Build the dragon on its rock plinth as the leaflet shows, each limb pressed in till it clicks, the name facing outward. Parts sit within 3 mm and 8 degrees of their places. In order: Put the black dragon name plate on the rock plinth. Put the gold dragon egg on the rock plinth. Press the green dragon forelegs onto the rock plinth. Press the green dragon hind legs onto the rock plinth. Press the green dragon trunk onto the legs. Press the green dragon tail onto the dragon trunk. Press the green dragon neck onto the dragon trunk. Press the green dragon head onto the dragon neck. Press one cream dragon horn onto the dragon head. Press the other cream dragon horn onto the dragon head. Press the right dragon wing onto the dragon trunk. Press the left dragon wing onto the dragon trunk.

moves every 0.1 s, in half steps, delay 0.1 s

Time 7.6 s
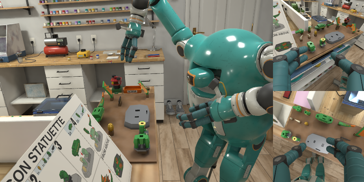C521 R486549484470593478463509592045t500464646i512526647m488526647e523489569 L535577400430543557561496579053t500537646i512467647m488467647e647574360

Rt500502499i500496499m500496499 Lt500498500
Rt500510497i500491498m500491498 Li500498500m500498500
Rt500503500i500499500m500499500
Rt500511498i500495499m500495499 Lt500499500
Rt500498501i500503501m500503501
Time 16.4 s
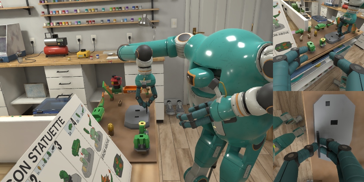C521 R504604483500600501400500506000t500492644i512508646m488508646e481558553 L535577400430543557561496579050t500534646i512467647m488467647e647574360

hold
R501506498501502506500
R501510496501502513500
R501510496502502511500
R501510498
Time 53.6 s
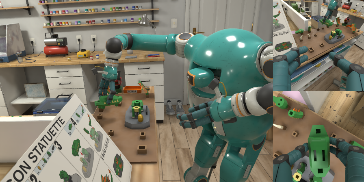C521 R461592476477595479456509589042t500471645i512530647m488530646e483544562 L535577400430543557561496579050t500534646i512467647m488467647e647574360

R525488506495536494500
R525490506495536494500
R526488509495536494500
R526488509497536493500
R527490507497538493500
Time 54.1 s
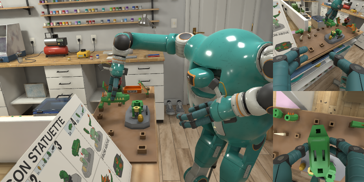C521 R468589478475595482486515598042t500471645i512530647m488530646e483542562 L535577400430543557561496579050t500534646i512467647m488467647e647574360

R525492506496538492500
R525490506496536492500
R525490506497536493500e499484494
R526490509497536493500e499486494
R526490509497536493500e499492494
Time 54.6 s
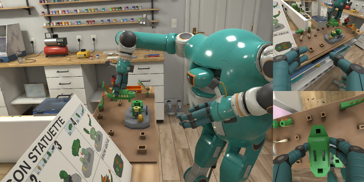C521 R475587479475596487522519596042t500471645i512530647m488530646e483540561 L535577400430543557561496579050t500534646i512467647m488467647e647574360

R524492507497536493500
R524492505499538492500
R523494506501538491500
R523492506500536493500
R523492506500536493500
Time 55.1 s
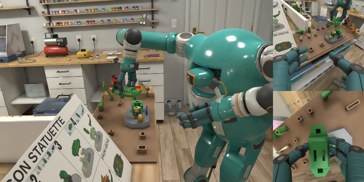C521 R481585481478597493554518582042t500471645i512530647m488530646e482538558 L535577400430543557561496579050t500534646i512467647m488467647e647574360

R521494505500538493500
R519496504503538492500
R518498506503536492500
R517498504503536492500
R517498504505536493500
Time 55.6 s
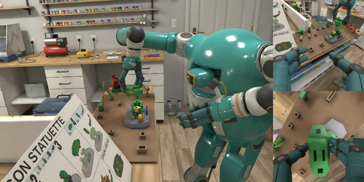C521 R487583483484599501580513558042t500471645i512530647m488530646e482537554 L535577400430543557561496579050t500534646i512467647m488467647e647574360

R515500503506536495500e499480484
R513502502506536495500e502470487
R513502502506536495500e502480487
R510504503507536493500
R508510503509536494500
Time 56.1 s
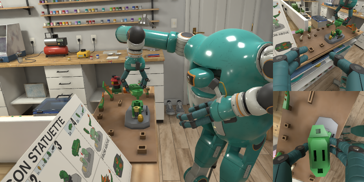C521 R491583484491599510596506528042t500471645i512530647m488530646e482533550 L535577400430543557561496579050t500534646i512467647m488467647e648574360

R506514502511536495500
R506516499511534495500e497494483
R503522500507526497500e501488488
R500524500504514498500e499496494
R500516500501506498500e500500497
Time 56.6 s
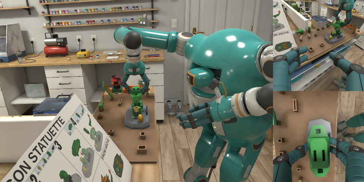C521 R493588484500598520600501497042t500471645i512530647m488530646e481532546 L535577400430543557561496579050t500534646i512467647m488467647e647574360

hold
R500500500
hold
hold
hold
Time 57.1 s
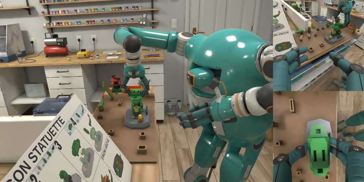C521 R493590485501598521600500495042t500471645i512530647m488530646e481533546 L535577400430543557561496579050t500534646i512467647m488467647e647574360

R500502497
R500504497497500500500
R501506498
R500506500
R500510500
R500510500
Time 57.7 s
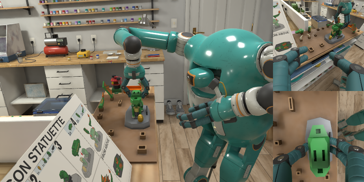C521 R493592484501598520600500495042t500471645i512530647m488530646e481533546 L535577400430543557561496579050t500534646i512467647m488467647e647574360

R500508500
R500506500
hold
hold
hold
R500506500
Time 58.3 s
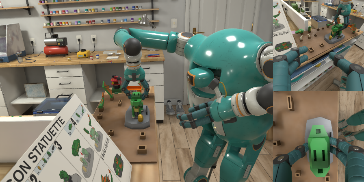C521 R493594484501598520600500495042t500471645i512530647m488530646e480535546 L535577400430543557561496579050t500534646i512467647m488467647e647574360

R500514500
R500520500
R500520500
R500522500
R499526502
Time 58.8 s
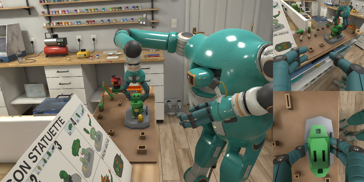C521 R493596484501598520600500495041t500472645i512530646m488530646e480536546 L535577400430543557561496579050t500534646i512467647m488467647e647574360

hold
hold
R499510502
R499498502
R499496502
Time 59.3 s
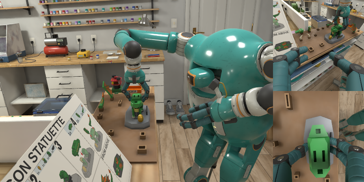C521 R493596484501598520600500495041t500471645i512530646m488530646e480536546 L535577400430543557561496579050t500534646i512467647m488467647e647574360

R500494500
hold
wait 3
R500498500t500515495i500487497m500488497
Rt500501500i500499500m500499500
Rt500499500i500501500m500501500
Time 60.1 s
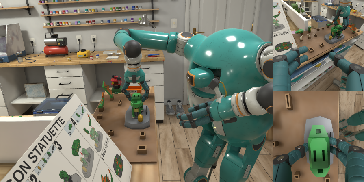C521 R493596484501598520600500495043t500471645i512530647m488530646e480536546 L535577400430543557561496579050t500534646i512467647m488467647e647574360

R498496499t500498500i500503500m500503500
R499478494t500497500i500503500m500503500
R499456492499500502500t500492500i500507500m500507500
R492448494490500510500t500492500m500507500
R480452503481498521500t500494500m500505500
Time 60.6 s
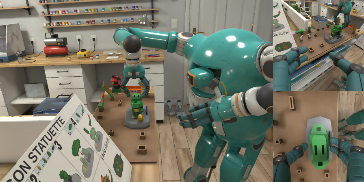C521 R493589483499598518600502495055t500464645i512536647m488536646e481533545 L535577400430543557561496579050t500534646i512467647m488467647e647574360

R461464521475498524500t500497500m500502500
R440476536475498521500
R423488546478498517500
R415498550482498512500
R413506551487500505500
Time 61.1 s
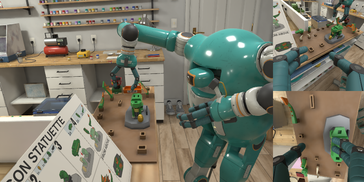C521 R477582491481598497598519494062t500460645i512539647m488540646e486529564 L535577400430543557561496579050t500534646i512467647m488467647e648574360

R413512551491500499500e530500558
R414522549495498494500
R415530548498500489500
R423548543504500481500
R436560535507500473500
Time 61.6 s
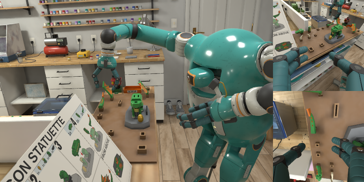C521 R454588505487599492599513493062t500460645i512539647m488540646e492532578 L535577400430543557561496579050t500534646i512467647m488467647e648574360

R460568518506500477500
R484564506505500486500
R497540500503500495500
R501516498
R503504500500500500500
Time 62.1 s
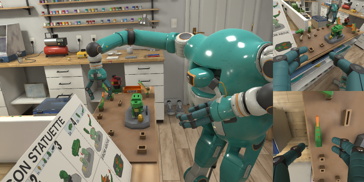C521 R447602509502600496600498494062t500460645i512539647m488540646e488539572 L535577400430543557561496579050t500534646i512467647m488467647e647574360

hold
hold
R498520499t500504500i500496499m500496500
R497540498t500505500i500495499m500495500
R498544499t500505500i500495500m500495500
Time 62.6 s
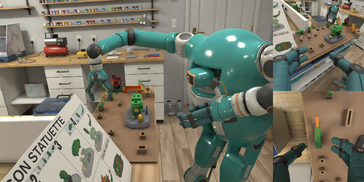C521 R447605508502600496600498494059t500462645i512537646m488538646e488540572 L535577400430543557561496579050t500534646i512467647m488467647e648574360

R498534499t500505500i500495500m500495500
R501518498t500505500i500496500m500495500
Rt500505500i500495500m500495500
R500500500t500505500i500495500m500495500
Rt500505500i500496500m500495500
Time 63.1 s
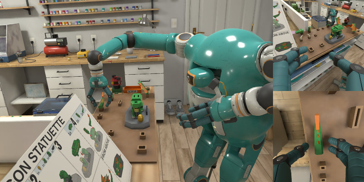C521 R447611508502600496600498494044t500469645i512530646m488531647e487543572 L535577400430543557561496579050t500534646i512467647m488467647e648574360

Rt500505500i500496500m500495500
Rt500505500i500496500m500495500
Rt500504500i500496500m500495500
Rt500504500i500496500m500495500
Rt500504500i500496500m500495500
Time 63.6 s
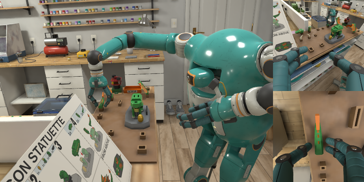C521 R447611508502600496600498494030t500476645i512524646m488523646e487543572 L535577400430543557561496579050t500534646i512467647m488467647e648574360

Rt500504500i500496500m500495500
Rt500504500i500496500m500495500
Rt500504500i500496500m500495500
Rt500504500i500496500m500495500
Rt500499500i500496500m500501500
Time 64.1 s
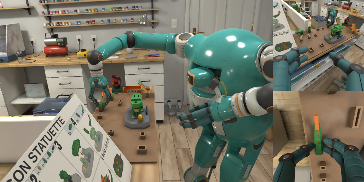C521 R447611508502600496600498494019t500482645i512519646m488517647e487543572 L535577400430543557561496579050t500534646i512467647m488467647e648574360

Rt500499500i500496500m500500499
Ri500496500
Rt500503499i500499499m500497499
R500498500t500508497i500496498m500493498
R500486500t500512496i500492497m500490497
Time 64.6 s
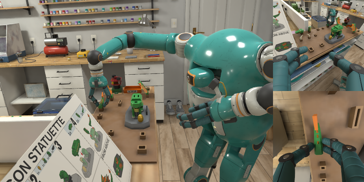C521 R447611508502600496600498494018t500482645i512516646m488517646e487543572 L535577400430543557561496579050t500534646i512467647m488467647e648574360

R502472501500500503500t500513495i500491497m500490497
R510456500498500513500t500512496
R524442497495500521500m500490497
R550438491493500524500
R575440484494502523500
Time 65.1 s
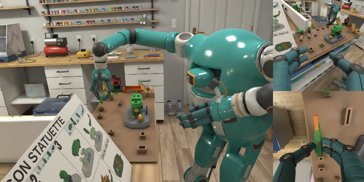C521 R451600508490599494599509494015t500484645i512515646m488516646e490538576 L535577400430543557561496579050t500534646i512467647m488467647e648574360

R588446479496502517500
R589452478499500509500
R589456478e503474495
R591458479502500497500e497472480
R592462477506500487500
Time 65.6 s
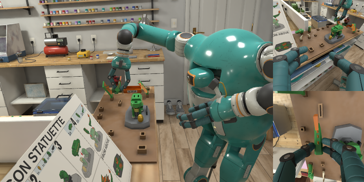C521 R474586501479597491598520493015t500484645i512515646m488516646e495530581 L535577400430543557561496579050t500534646i512467647m488467647e647574360

R588470476508500481500
R570492481511500474500
R549512486512500469500
R526526491509500477500
R507530497504500488500
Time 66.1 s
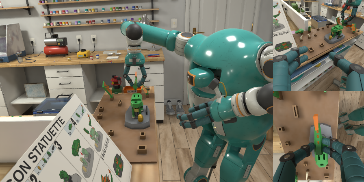C521 R493584496499600500600501494015t500484645i512515646m488516646e490528572 L535577400430543557561496579050t500534646i512467647m488467647e647574360

R500522500
R500510500
hold
hold
hold
R500502500499496504500
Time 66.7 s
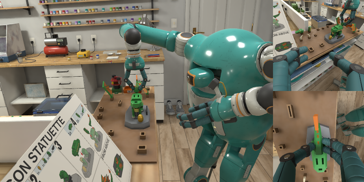C521 R494588496502600500600498494015t500484645i512515646m488516646e488531570 L535577400430543557561496579050t500534646i512467647m488467647e647574360

R503506500499496509500
R503508500498498506500
R500508500
R500510500
R500510500
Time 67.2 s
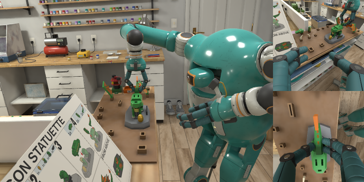C521 R494589496498600500600502496015t500484645i512515646m488516646e488531570 L535577400430543557561496579050t500534646i512467647m488467647e647574360

R500508500
R500506500
hold
hold
hold
